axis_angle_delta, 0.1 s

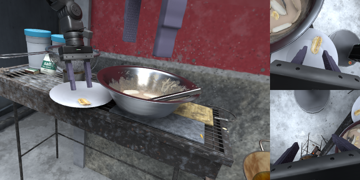R 459 -55 1153, 0 0 -100, 0 100 0, 110. L 410 304 928, 13 -35 -93, -95 -31 -1, 52. Camera 337 -301 1179, 41 83 -38, 91 -38 14

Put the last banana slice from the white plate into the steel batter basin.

right position: 0.0 0.0 0.0
left position: 0.0 0.0 0.0; rotation: -0.75 0.66 -0.04 0.1
